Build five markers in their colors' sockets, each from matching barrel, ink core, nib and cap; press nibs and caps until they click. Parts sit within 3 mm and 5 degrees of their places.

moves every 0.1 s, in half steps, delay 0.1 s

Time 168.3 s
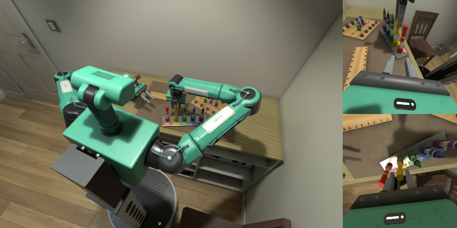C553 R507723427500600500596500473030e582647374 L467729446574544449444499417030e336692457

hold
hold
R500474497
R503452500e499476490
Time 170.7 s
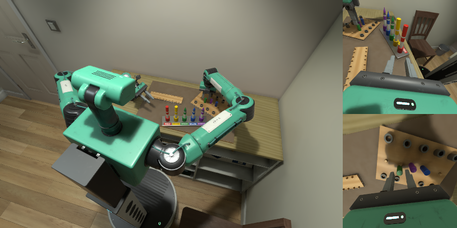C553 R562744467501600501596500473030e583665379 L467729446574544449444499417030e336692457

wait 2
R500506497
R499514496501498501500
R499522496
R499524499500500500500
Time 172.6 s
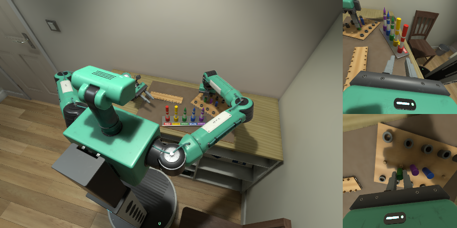C553 R561747467500600501596500473017e583668379 L468729446574544449444499417030e336692457

R463436460
R449440444e514460471
R440446435e513458469
R435448432
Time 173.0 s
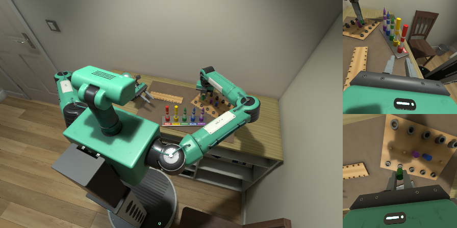C553 R553734459501600501596500473017e585660374 L467729446574544449444499417030e336692457

R436450434
R436450434499500501500
R438452432
R435450432
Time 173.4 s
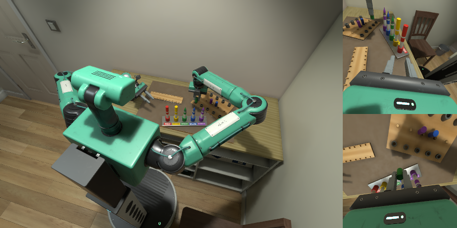C553 R540724445500600501596500473017e588653367 L467729446574544449444499417030e336693457

R435450432e499468484
R436450434499500501500e496466487
R443456438e496472490
R459476456e497486497
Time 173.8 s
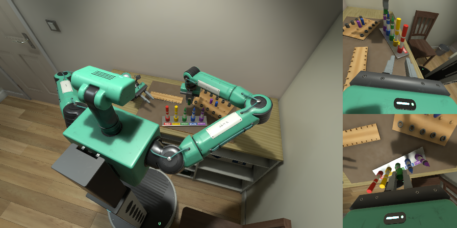C553 R525713430500600501596500473017e588644362 L467729446574544449444499417030e336692457

R476498473e497496503
hold
hold
R500498497
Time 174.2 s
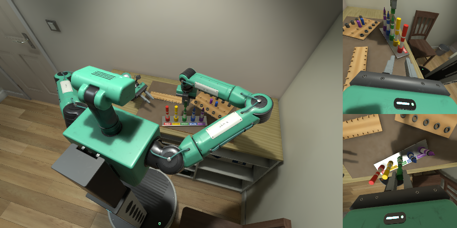C553 R522713427500600500596500473017e588644362 L468729446574544449444498417030e336693457

hold
hold
hold
R500508497
R499518496
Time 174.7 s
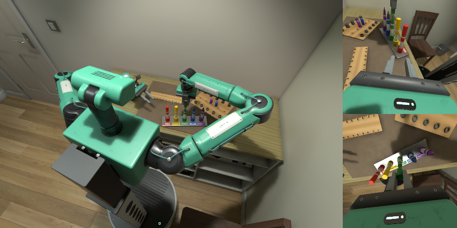C553 R522713427500600500596500473017e588644362 L467729446574544449444499417030e336693457

R497530497
R499536499
R500536497
R500528497
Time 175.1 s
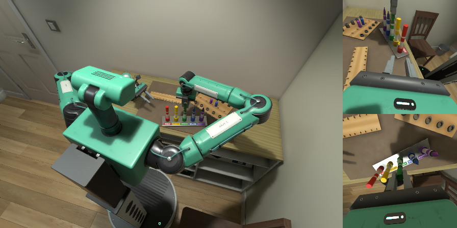C553 R522719427500600500596500473017e588647363 L467729446574544449444499417030e336693457

R500526497
R500524497
R500528497
R502536496
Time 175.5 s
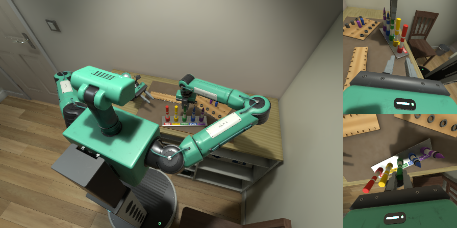C553 R522723427500600501596500473017e588649364 L467729446574544449444499417030e336692457

R503538497
hold
hold
hold
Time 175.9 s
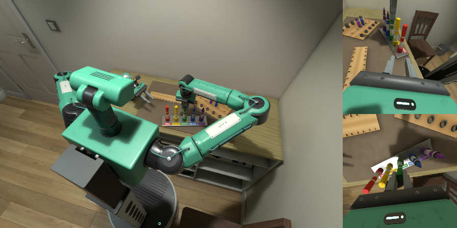C553 R522723427500600501596500473017e588649364 L467729446574544449444499417030e336693457

R503516494499500501513e499500501
R503502494
R502498496
R499488496
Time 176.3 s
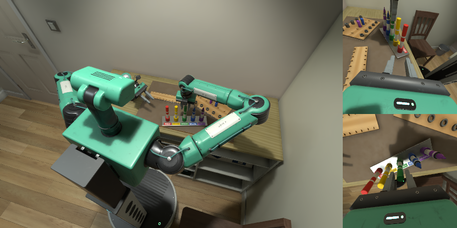C553 R522725427500600500596500473030e588649364 L468729446574544449444498417030e336693457

hold
hold
hold
hold
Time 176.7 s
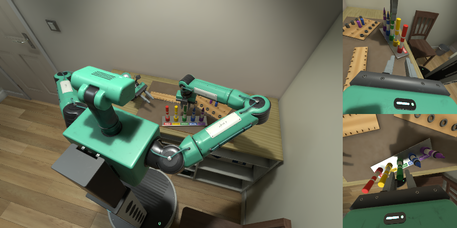C553 R522723427500600501596500473030e588648364 L467729446574544449444499417030e336693457

R500470497
R503444500
R524446511
R550470525
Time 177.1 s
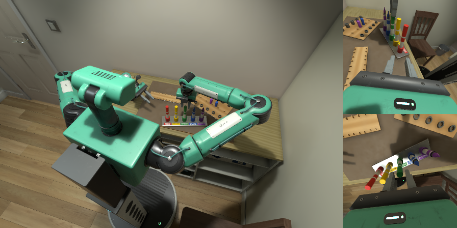C553 R522718427500600501596500473030e588646362 L468729446574544449444499417030e336693457

R573508538
R587538545e510524493
R591552546
R589552546
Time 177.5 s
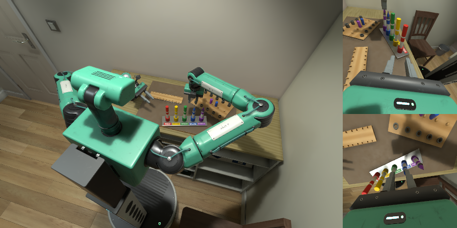C553 R536718435500600500596501473030e590648359 L468729446574544449444499417030e336693457

R589552546
R589552546
R591552546
R590552548
